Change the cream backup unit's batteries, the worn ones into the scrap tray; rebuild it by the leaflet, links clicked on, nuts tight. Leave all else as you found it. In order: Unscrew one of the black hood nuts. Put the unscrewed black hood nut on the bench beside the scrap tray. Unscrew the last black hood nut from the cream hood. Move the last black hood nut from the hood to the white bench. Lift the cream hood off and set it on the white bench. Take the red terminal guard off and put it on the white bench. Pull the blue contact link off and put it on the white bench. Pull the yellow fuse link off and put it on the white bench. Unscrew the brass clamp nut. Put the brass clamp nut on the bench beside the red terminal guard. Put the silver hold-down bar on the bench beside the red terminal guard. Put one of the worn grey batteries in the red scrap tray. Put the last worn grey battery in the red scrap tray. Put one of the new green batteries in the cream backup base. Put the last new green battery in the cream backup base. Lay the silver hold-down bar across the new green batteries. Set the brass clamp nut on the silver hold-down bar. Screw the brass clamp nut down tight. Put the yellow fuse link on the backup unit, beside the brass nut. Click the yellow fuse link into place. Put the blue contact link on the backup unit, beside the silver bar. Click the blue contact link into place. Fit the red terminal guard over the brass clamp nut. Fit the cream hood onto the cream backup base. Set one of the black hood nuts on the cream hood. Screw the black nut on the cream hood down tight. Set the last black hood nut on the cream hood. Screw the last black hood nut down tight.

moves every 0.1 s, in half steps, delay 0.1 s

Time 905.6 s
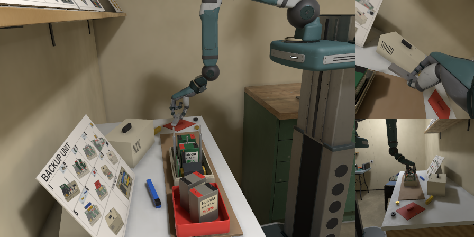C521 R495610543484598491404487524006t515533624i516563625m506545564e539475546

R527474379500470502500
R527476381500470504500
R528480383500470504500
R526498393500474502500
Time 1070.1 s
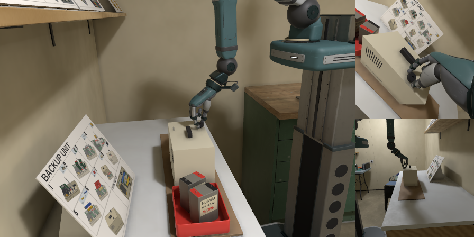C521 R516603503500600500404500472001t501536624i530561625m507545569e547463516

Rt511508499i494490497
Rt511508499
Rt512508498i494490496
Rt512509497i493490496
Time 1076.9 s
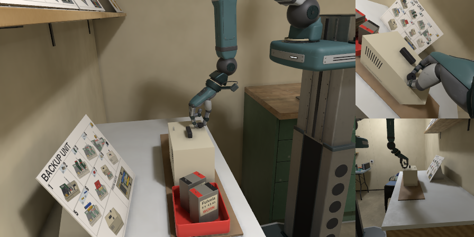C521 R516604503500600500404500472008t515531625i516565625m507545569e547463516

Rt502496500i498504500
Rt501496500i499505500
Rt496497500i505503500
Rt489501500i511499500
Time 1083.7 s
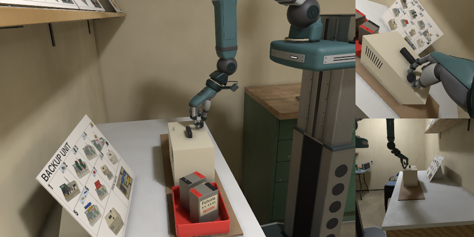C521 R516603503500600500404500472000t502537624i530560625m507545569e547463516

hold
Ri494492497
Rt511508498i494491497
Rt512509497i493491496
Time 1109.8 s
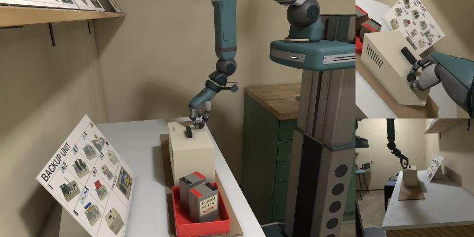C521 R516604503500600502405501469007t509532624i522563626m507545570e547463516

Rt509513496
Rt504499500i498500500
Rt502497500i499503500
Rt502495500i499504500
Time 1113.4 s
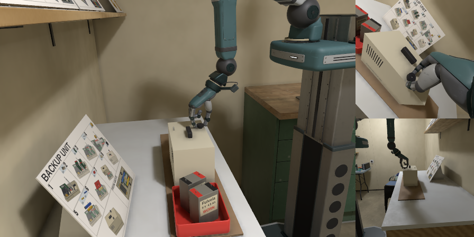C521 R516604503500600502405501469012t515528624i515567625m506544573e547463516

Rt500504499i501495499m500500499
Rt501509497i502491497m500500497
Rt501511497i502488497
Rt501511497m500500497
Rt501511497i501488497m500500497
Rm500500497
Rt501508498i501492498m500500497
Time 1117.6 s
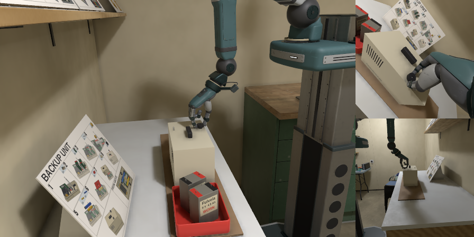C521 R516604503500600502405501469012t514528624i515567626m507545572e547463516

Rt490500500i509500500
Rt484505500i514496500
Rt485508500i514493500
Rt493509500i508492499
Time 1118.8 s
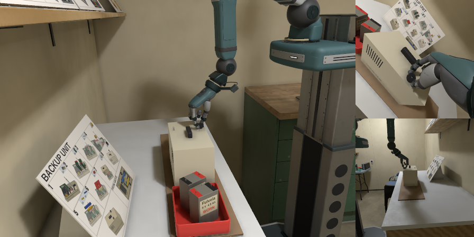C521 R516604503500600502405500469002t502536624i527560626m507545572e547463516

Rt516509497i493490495
Rt516510497i494489496
Rt516511497
hold
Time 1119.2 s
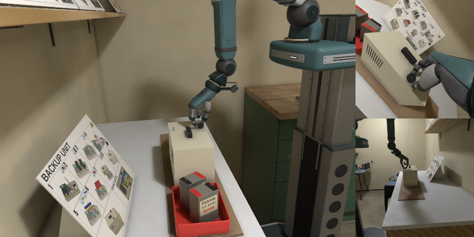C521 R515604503500600502405500469005t504534623i519563625m507545572e547463516

Rt513494501i498505500
Rt513491501i498507500
Rt510493501i500507500
Rt495497500i506503500
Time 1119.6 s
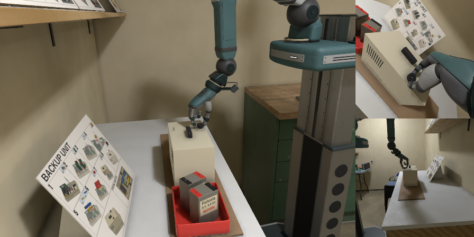C521 R516604503500600502405501469013t514528624i515567625m507545572e547463516

Rt486502500i512498500
Rt484507500i515493500
Rt489509500i510492500
Rt498510500i502490499
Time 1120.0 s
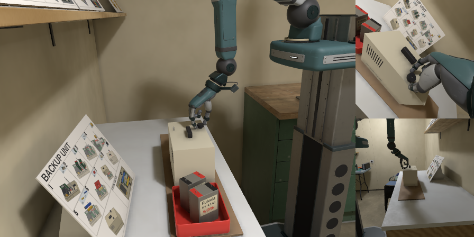C521 R516604503500600502405501469014t503527624i527567626m507545572e547463516

Rt507513499i495487497
Rt511514498i493486496
Rt511507499i494490497
Rt511506499i494491497
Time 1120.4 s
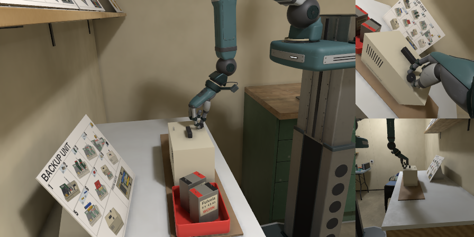C521 R516604503500600502405501469000t502537624i529559625m507545572e547463516

Ri494491496
Rt512507498i493491496
Rt514508497i493491496
Rt515508497i493490496
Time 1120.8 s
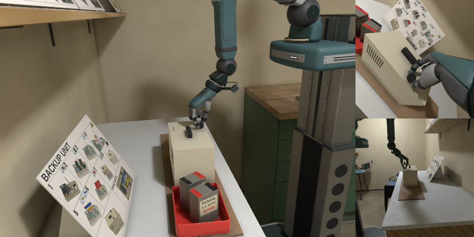C521 R516604503500600502405501469001t502536623i526560625m507545572e547463516

Rt517509497i494490496
Ri495489496
Rt517512497
Rt512509498i499491497
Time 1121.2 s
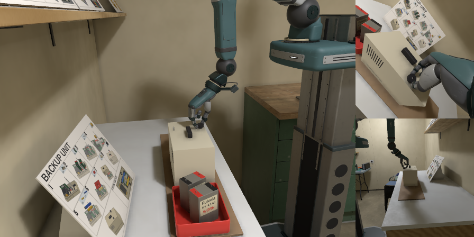C521 R515604503500600502405500469005t504533623i518562625m507545572e547463516

Rt511500500i499499499
Rt512492501i499507500
Rt512492502i499507501
Rt507495501
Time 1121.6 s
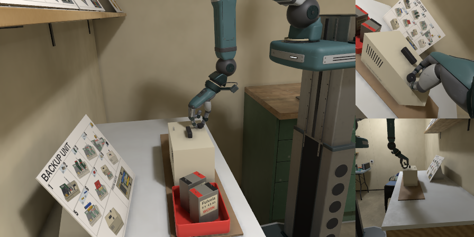C521 R516604503500600502405501469011t510529623i515565625m507545572e547463516

hold
Rt499499500
Rt499500500
Rm500500501
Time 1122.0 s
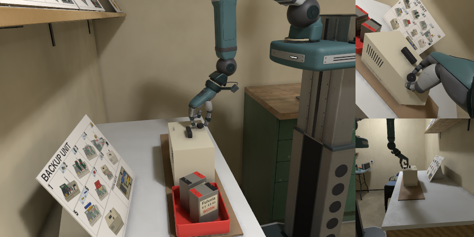C521 R516604503500600502405501469018t516525624i515570626m507545572e547463516

Rt499499500i500500499
hold
R500496500t499501500i500498500m500499501
R500480500
R502460498t500496500i500504500
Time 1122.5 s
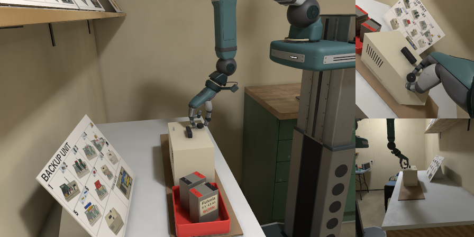C521 R516604503500600502405501469018t515524624i515569625m507544573e547463516

R504440486500496502500
R507436466500490500500
R513456432500482500500
R516484404500476500500
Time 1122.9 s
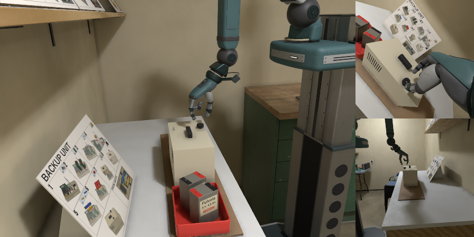C521 R516593500499600502406500466022t515521624i515573625m507544574e555453516

R516510388500472500500
R518524386500472500500
R520530386500472500500
R522532386498474500500
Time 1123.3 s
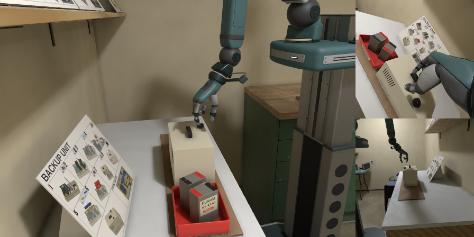C521 R519594480499600502414500449023t515520624i515573625m507544574e558454505

R522534384498476500500
R522536384498476500500
R522536386498478500500
R522534388498480500500
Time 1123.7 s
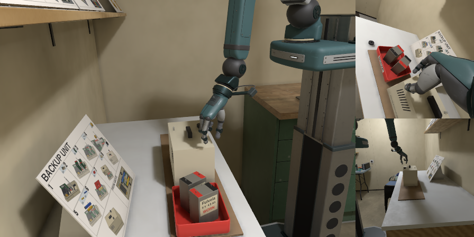C521 R523600457498600502424500435023t515520624i515573625m507544574e560462492

R522534388498480500500
R522534386500480500500
R522538388500482500500
R522538390498484500500
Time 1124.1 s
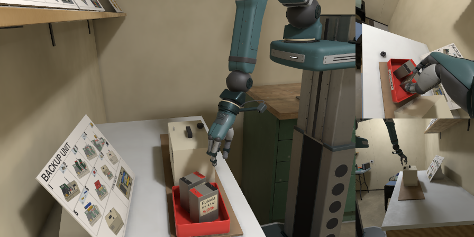C521 R527607435498600502434500425023t515520624i515573625m507544574e564472480

R520542392498484500500
R520548394498486500500
R520558400498486500500
R518566408498488500500
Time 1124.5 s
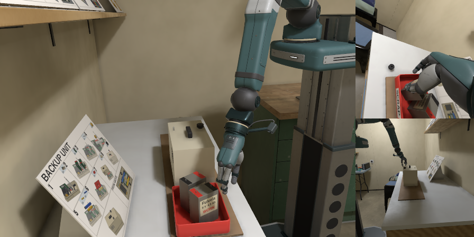C521 R530616413499600502443501418023t515520624i515573625m507544574e568485470

R514578424498490500500
R509580444498494500500
R505568468
R502548486498498502500
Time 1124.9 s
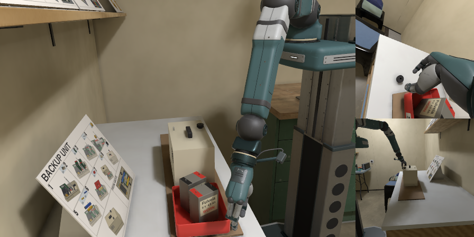C521 R533631397499600502449501414023t515520624i515573625m507544574e571504464

R500524496
R500508500
hold
hold
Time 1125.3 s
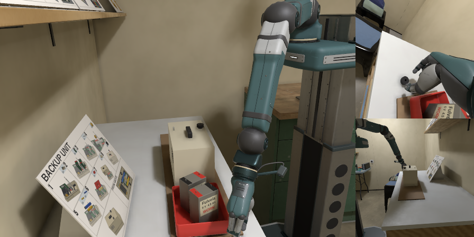C521 R533637395498600501450500413023t515520624i515573625m507544574e571512464

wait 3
R500510500
R502520500500502498500
R502530502
R500534500
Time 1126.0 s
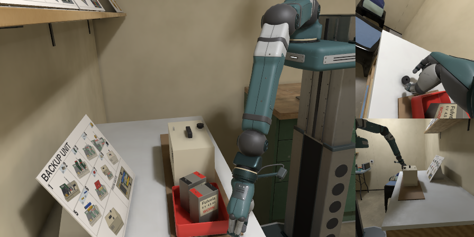C521 R534639395499600501449500414023t515520624i515573625m507544574e572514464

R500532500
R500524500
R500512500
hold
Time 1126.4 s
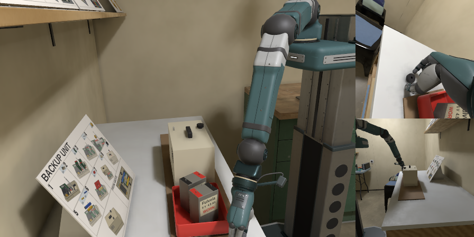C521 R534645395499600501449500414023t515520624i515573625m507544574e572520464

R500500500
hold
Rt500506500i500495500
hold
Rt500506500i500495500
Rt500505500i500495500
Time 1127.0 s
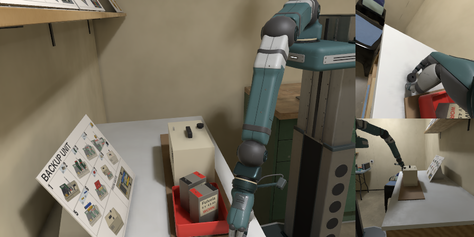C521 R534646395499600501449500414018t515524624i515570625m507544574e572521464

Rt500504500i500495500
Rt500504500i500495500
Rt500501500i500498500
Rt500505498i501494498m500500499
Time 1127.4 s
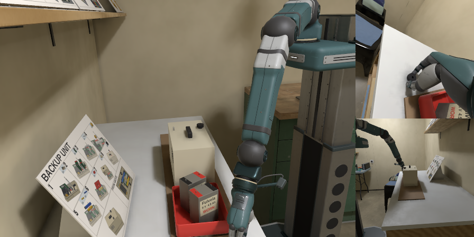C521 R534646395499600501449500414011t515528625i515566626m507544574e572521464

Rt501510497i502489497m500500497
Rt501513496i502488496
Rm500500497
Rt501513497i502488497m500500497
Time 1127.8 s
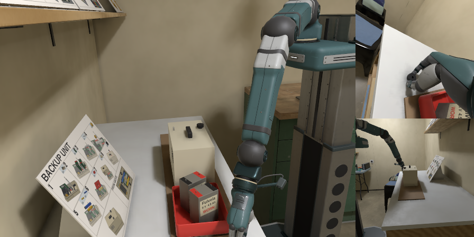C521 R534646395499600501449500414009t515529624i516564625m507544571e572521464

Rm500500497
Rm500500497
hold
R500496500i501487496m500500497
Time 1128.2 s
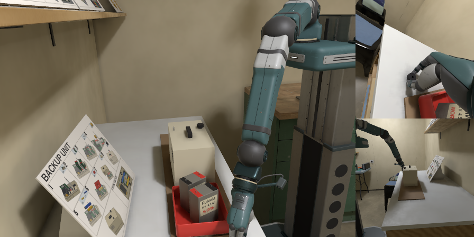C521 R534646395499600501449500414009t516530624i516565626m507544567e572521464

R500482500
R498462502m500500497
R496436510
R492416520500502500500
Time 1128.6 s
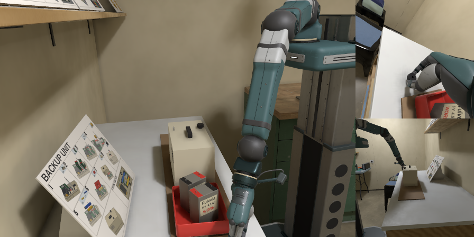C521 R533641395499600501449500414009t516530624i515564625m507544564e572517464

R485406536500506500500m500501499
R477408555500510500500
R472418571502512498500
R468430581502514498500
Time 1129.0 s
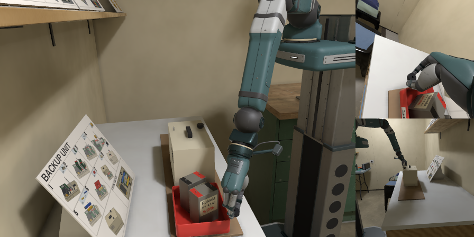C521 R530623403498600500445499416009t516530624i515564625m507545563e569497466

R464440589502516498500
R460446593500516500500
R458454597500518500500
R458458601502520498500
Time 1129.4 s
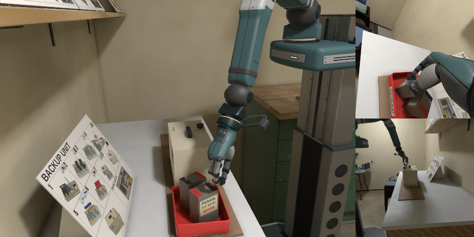C521 R523610421498600500436499423009t516530624i515564625m507545563e565481474

R456464603502520498500
R456466603500520500500
R456470603500522500500
R456470603500522498500
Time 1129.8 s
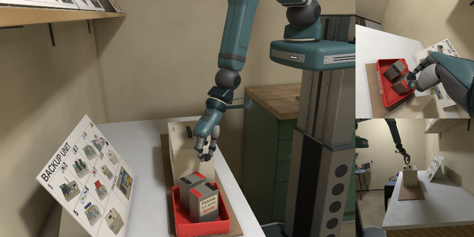C521 R515603441499600500426499433009t516530624i515564625m507545563e560470485

R454470603502522500500
R456470605502522500500
R456470605500524500500
R456470605500524500500
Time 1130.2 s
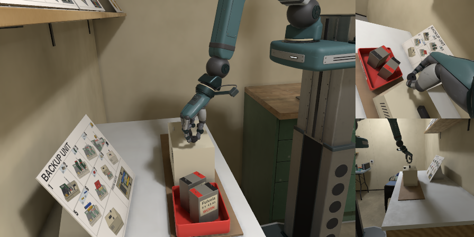C521 R507597461499600500416499445009t516530624i515564625m507545563e556463496

R456470605500524500500
R456474605502524498500
R456480607500524500500
R456488605500524500500
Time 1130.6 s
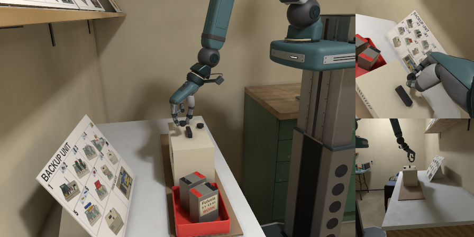C521 R498591482500600500408500461009t516530624i515564625m507545563e554457508

R460512595500522500500
R466532579500518500500
R481544550
R490538522500504500500t499512496
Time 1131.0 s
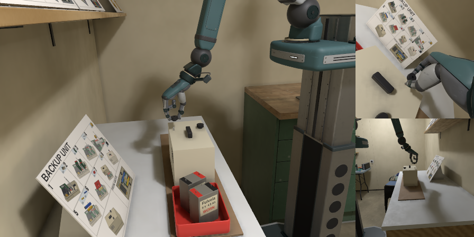C521 R491595499500600500403500475009t516530624i515564625m507545563e550459518

R498522506
R500508504
hold
R500500502
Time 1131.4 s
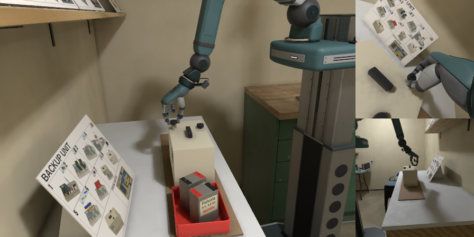C521 R491599500500600500403500476009t514530624i515564625m507545563e547463518

Rt501512497
hold
hold
R500500500500500500500
hold
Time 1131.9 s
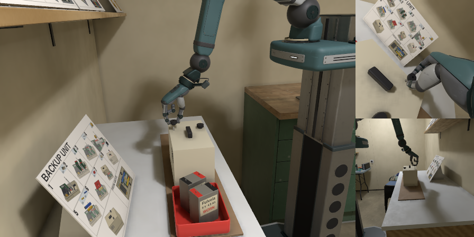C521 R491599500500600500403500475010t514530624i515564625m507545563e547463519

hold
R500502500
R500506500
R500508500
R500510500
R500510500
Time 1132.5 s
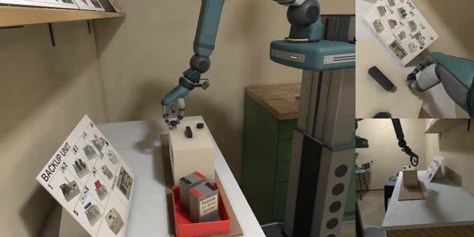C521 R491600500500600500403500475010t514530624i515564625m507545563e546464518

R500510500
R500510500
R500510500
R500510500
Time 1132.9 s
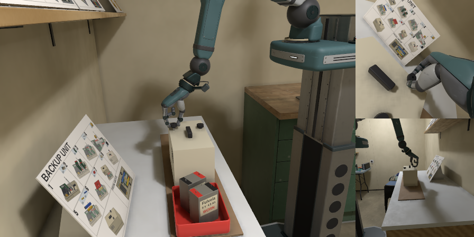C521 R490602500500600500403500475010t514530624i515564625m507545563e545466518

R500510500t502512497
R500508500
hold
R500500500
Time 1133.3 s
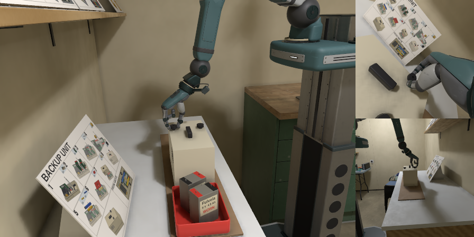C521 R490603500500600500403500475010t515530624i515564625m507545563e544467518

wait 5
Rt501509498i502491498m500500501
Rt500498500i500502500m500500502
Rt499495500i500505500m500500503
Rt495496500i505503500
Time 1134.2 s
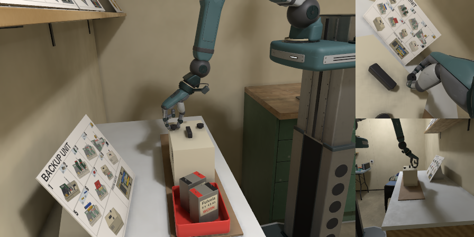C521 R490603500500600500403500475011t515529624i515565625m507545564e544467518

Rt489500500i510500500m500500502
Rt486505500i514495500m500500502
Rt488507500i511493500
Rt496509500i504492499m500500502
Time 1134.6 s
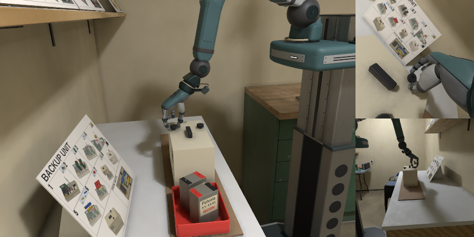C521 R490604500500600500403500475013t504527624i525566626m507545567e544467518

Rt505512499i497489498
Rt510513498i493487496
Rt511508499i494491497
Rt511507499
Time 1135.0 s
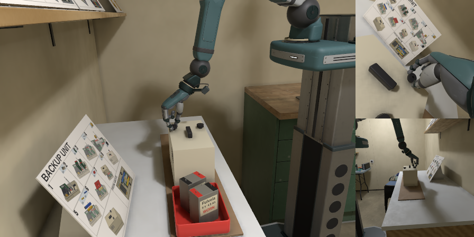C521 R490604500500600500403500475000t501536624i529557625m507545568e544467518

Rt511507499i495492497m500500501
Rt511508498i495492497
Rt511509497i494492496
Rt512510497i494491496
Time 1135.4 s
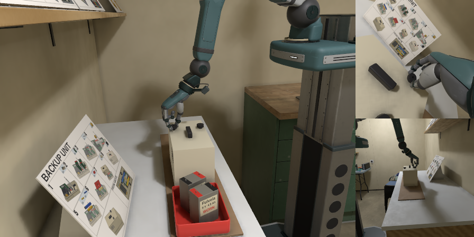C521 R490604500500600500403500475004t504533625i525560625m507545569e544467518

Rt512511496i495490496
Rt511512496i496489496
Ri497488496
Rt504500500i497501500
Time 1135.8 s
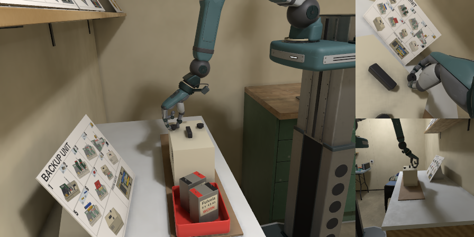C521 R490604500500600500403500475009t511530624i519563625m507545569e544467518

Rt502497500i498504500
Rt501496500i499505500
Rt498497500i503503500
Rt492500500i508500500
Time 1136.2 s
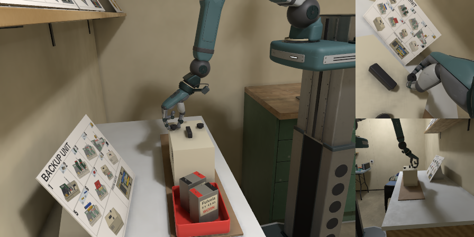C521 R490604500500600500403500475014t514527624i515567625m507545569e544467518

Rt487504500i513496500
Rt486507500i512493500
Rt493508499i507493499
Rt502510499i500491498
